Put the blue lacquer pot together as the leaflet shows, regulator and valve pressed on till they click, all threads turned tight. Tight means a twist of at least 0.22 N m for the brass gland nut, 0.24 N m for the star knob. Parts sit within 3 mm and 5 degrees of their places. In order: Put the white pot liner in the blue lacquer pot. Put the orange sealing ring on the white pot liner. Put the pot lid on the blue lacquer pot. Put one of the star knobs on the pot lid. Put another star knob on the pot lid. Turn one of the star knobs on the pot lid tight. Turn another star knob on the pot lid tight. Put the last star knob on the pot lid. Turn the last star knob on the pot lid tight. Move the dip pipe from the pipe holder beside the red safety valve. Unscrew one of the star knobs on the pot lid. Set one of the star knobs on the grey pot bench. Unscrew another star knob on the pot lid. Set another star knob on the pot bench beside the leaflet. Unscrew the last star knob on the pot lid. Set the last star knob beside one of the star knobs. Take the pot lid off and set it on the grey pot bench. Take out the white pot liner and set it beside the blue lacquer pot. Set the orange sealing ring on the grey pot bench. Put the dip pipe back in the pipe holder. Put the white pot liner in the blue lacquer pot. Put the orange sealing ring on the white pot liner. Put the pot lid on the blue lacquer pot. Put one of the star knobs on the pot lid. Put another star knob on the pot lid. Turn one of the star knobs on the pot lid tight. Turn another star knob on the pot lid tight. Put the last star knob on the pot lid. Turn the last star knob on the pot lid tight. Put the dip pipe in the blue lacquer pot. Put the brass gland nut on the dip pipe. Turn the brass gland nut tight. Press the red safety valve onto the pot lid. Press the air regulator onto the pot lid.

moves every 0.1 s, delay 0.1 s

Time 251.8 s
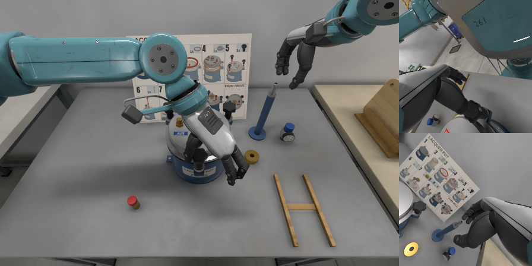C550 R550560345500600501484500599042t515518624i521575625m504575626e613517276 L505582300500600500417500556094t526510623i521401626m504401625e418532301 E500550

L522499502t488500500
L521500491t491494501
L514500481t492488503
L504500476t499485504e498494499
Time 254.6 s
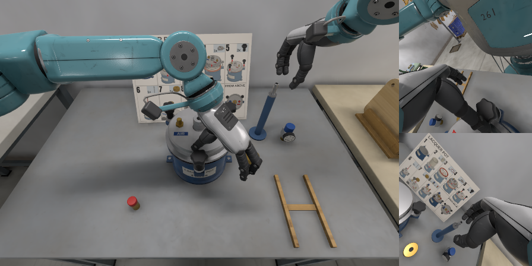C550 R550560345500600500484500599042t515518624i521575625m504575626e613517276 L512582299500600500418500557096t513519620i521401626m504401625e424531302 E500550

Lt498483505
Lt501484504
Lt504488503
L500500499t505494501i500502500m500503500
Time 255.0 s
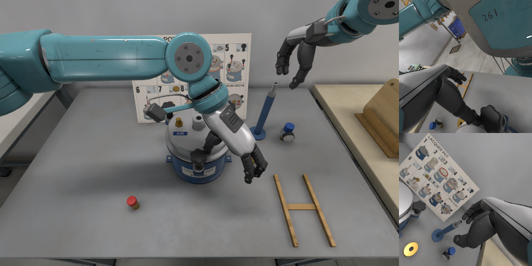C550 R550560345500600501484500599042t515518624i521575625m504575626e613517276 L513582299500600500418500557085t512501625i521401626m504401625e425531302 E500550

L504495502t504495500i500508500m500509500
L507490504t503492499i500511500m500512500
L503488504500497500500t501492499i500511500m500512500
L495490503500494500500t500491500i500511500m500512500
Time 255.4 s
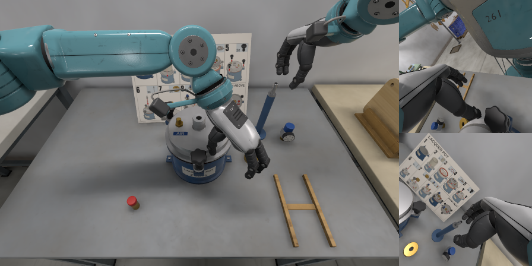C550 R550560345500600500484500599042t515518624i521575625m504575626e613517276 L514579300500600500417500556066t515493624i521412626m504412625e426530303 E500550

L488494504500491500500t500490500i500511500m500511500
L485497504500490499500t500496500i500501500m500501500
L485499503500489500500t500501500i500501500m500501500
L485500503500489500500t500498500i500503500m500502500
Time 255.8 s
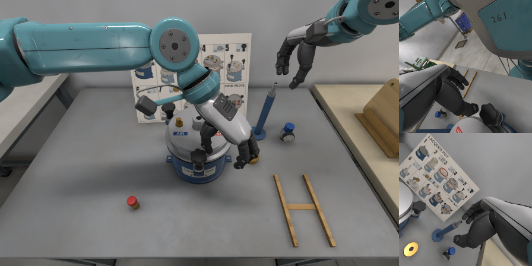C550 R550560345500600500484500599042t515518624i521575625m504575626e613517276 L508577301500600500409500542053t515488625i521419626m504420625e419528301 E500550

L485500503500489500500t500496500m500503500e481492493
L484500504500490500500t501489499i500508499m500504499e480491492
L485499503500490500500t500498500i500501500m500501500
L485500503500489500500
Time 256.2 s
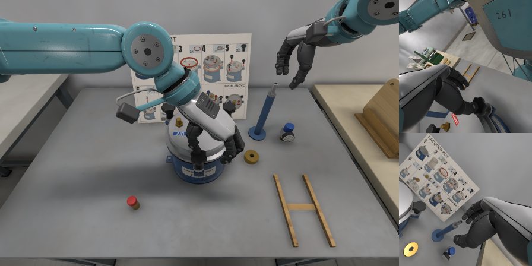C550 R550560345500600500484500599042t515518624i521575625m504575626e613517276 L502577303500600500404500529041t516480624i521426625m504423625e410525298 E500550

L486503504500490500500
L488506503500492500500i500499500
L493510501500495500500
L497512500500497500500
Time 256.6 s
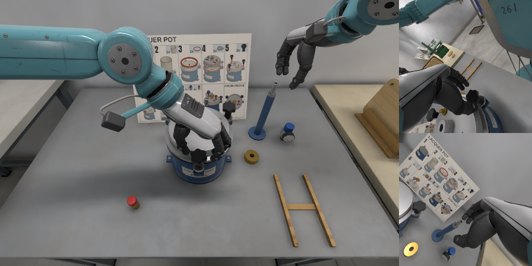C550 R550560345500600500484500599042t515518624i521575625m504575626e613517276 L498580304500600500401500517045t515483625i521423626m504423625e405524295 E500550

L500509500500492500500
L500504500500484500500e498486496
L501500500500475500500e499471493
L500499500500469500500
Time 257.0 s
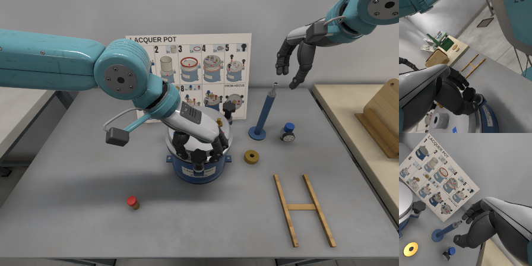C550 R550560345500600500484500599042t515518624i521575625m504575626e613517276 L498582304500600501400500495045t515483625i521423626m504423625e404519293 E500550

L500500499499466500500e503480496
L500501499499463500500
L501500501500459500500e506519509
L502498502501455499500
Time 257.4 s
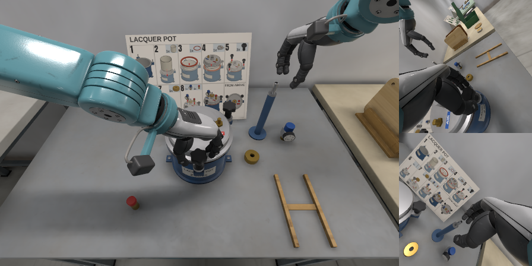C550 R550560345500600500484500599042t515518624i521575625m504575626e613517276 L497582304499600500416499446045t515483625i521423626m504423625e406516294 E500550

L501499501500450499500
L501500501500447500500
L501500502500446500500e554494513
L500500501500446500500e556491509
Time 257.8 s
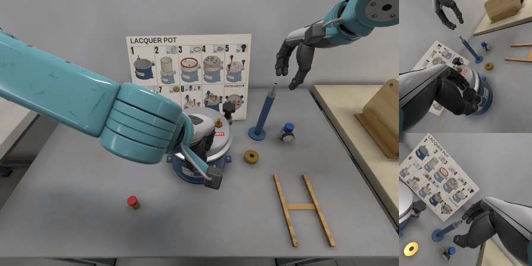C550 R550560345500600500484500599042t515518624i521575625m504575626e613517276 L498583305501600500485500401045t515483625i521423626m504423625e422518300 E500550

L499500500500446500500e554492505
L500500500500446501500e552489500
L500500500499446501500e549487495
L500500499499445501500e539503498
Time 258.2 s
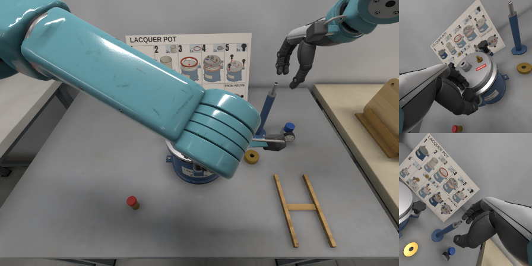C550 R550560345500600501484499599042t515518624i521575625m504575626e613517276 L498582305501600500551500414045t515483625i521423626m504423625e443514300 E500550

L499500499499446501500
L499501500500456501500
L500500500500477500500
hold
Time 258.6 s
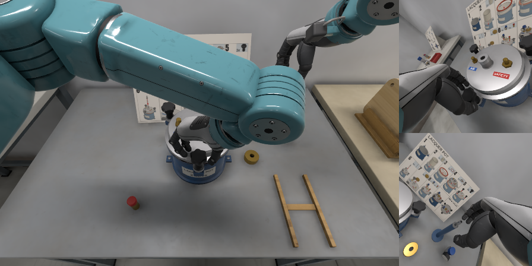C550 R550560345500600500484500599042t515518624i521575625m504575626e613517276 L497582305500600500591500458045t515483625i521423626m504423625e452518300 E500550

L500500500500500500500
hold
L500500500t500495500i500506500m500505500
L500500500500503500500
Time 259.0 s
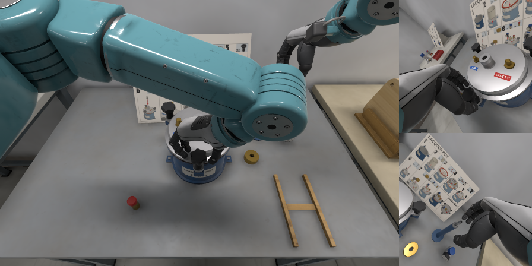C550 R550560345500600500484500599042t515518624i521575625m504575626e613517276 L497582305500600500591500458044t515483625i521424626m504424625e452518300 E500550

L500500500500505500500t500495500i500506500m500505500
L500500500500505500500t500495500i500506500m500505500
L500500500500505500500t500496500i500506500m500505500
L500500500500506500500t500500499i500503500m500505500
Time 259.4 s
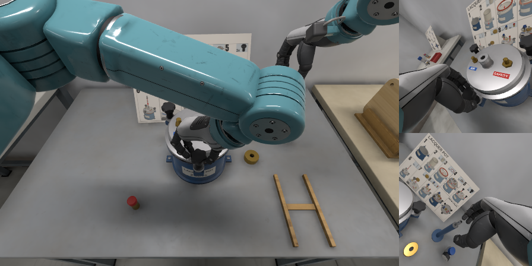C550 R550560345500600500484500599042t515518624i521575625m504575626e613517276 L497582305500600500587500452032t515478625i521431626m504431625e451518300 E500550

L500500500500508500500i500501500m500505500
L500500500500511500500t500494499i500506499m500501500
L501500500500514500500t501477495i499516496m501505498
L501500500500517500500t503464488i499525491m501510496
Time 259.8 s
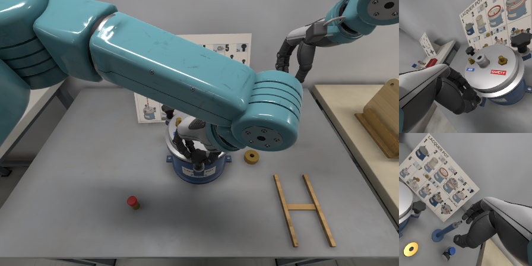C550 R550560345500600500484500599042t515518624i521575625m504575626e613517276 L497582305500600500579500439029t516477624i521432626m504433625e449517300 E500550

L501500500500524500500t504459483i499528488m501513494e489487498
L500500500500535500500t504461483i498528488e481480496
L500500500500544500500t505460483i495527489m501515494
L500500500500547500500
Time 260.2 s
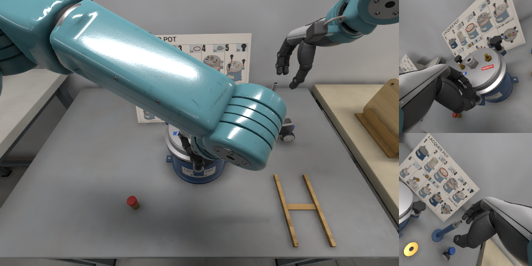C550 R550560345500600501484499599042t515518624i521575625m504575626e613517276 L498582305500600500542500409026t516475624i519434625m503433625e442512299 E500550

L499500499500547500500
L498500498500547500500t500461483i505529489
L498500499500548500500
L499500499500548500500t497461483i503529488
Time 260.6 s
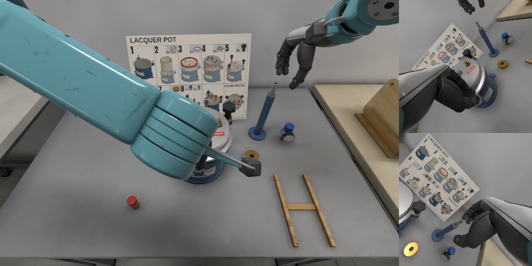C550 R550560345500600501484500599042t515518624i521575625m504575626e613517276 L498582304500600500474500403026t521474624i522434626m505434625e423513298 E500550

L499500499500548500500e453508489
L499500500500548500500
L497501500500545500500t497461483e471502488
L497501501500541500500
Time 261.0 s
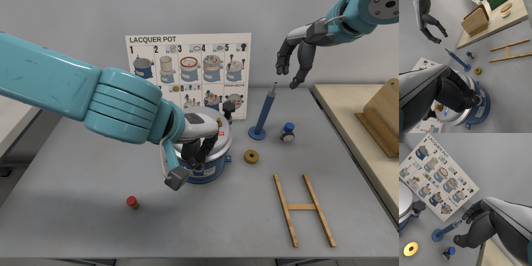C550 R550560345500600501484499599042t515518624i521575625m504575626e613517276 L498582303499600500418500442025t520474624i516434625m504434625e407515294 E500550

L497501501500538500500
L497500502500536500500t495461483i504529488
L498500503500536500500e495527505
L498500503500537500500e499541509
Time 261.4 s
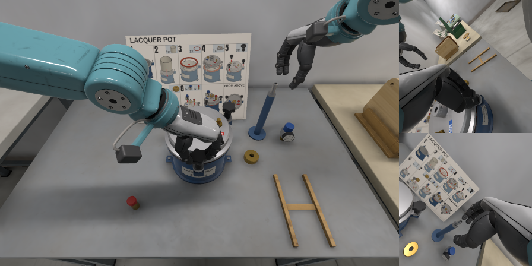C550 R550560345500600501484499599042t515518624i521575625m504575626e613517276 L498582304499600501400499492026t520474624i519434626m504434625e404519294 E500550

L498500502499542499500
L499501502499546500500t494461482i500528488
L499501502499548500500
L500500500500498500500e498498499
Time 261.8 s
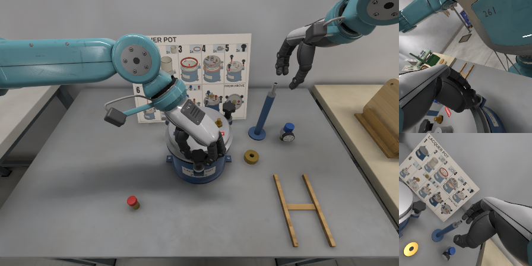C550 R550560345500600501484500599042t515518624i521575625m504575626e613517276 L497582304500600500416500554022t520474624i528439624m504433625e411533299 E500550

Lt492462483i493519492e487490494
Li492516494
Lt499462483m500519492
Li496519492
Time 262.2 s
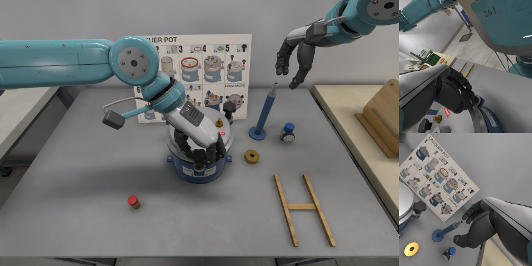C550 R550560345500600501484499599042t515518624i521575625m504575626e613517277 L497582303500600501407499536024t513473624i524438625m503431626e407531297 E500550

Lt501466487i496518493m501517494
L503500506500498500500t500484496i498508498m501508498
L504499508499496499500t500501500i501500500m501500500
L504499508499494499500i501499500m501499500
L503499507500492499500t499501500i500498500m501498500
